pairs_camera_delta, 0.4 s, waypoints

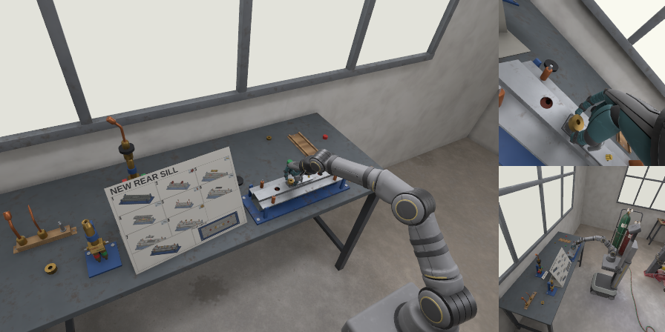R 164 58 1236, -9 74 67, -46 -63 63, 16, tips 5 20 105, 19 58 105, 5 38 57. Base. Camera 960, 7 -74 -67

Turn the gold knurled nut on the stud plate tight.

position x=+0 y=+0 z=+0 grip=-16 thumb thumb_x=-1 thumb_y=+15 thumb_z=-1 index index_x=+3 index_y=-15 index_z=-3 middle middle_x=+0 middle_y=+0 middle_z=+0 | base forward=+0 left=+0 turn_left=+0.0
